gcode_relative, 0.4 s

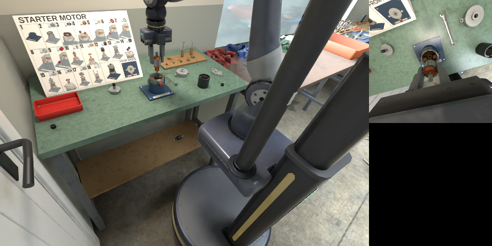R 445 211 1004, -1 -1 -100, 1 -100 1, 34. Base. Camera -227 519 1353, 59 -43 -69, -51 -85 9

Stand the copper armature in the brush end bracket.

G91 G1 X-2.2 Y1.8 Z-1.9 A0.4 B-0.1 C0.3 S27.9
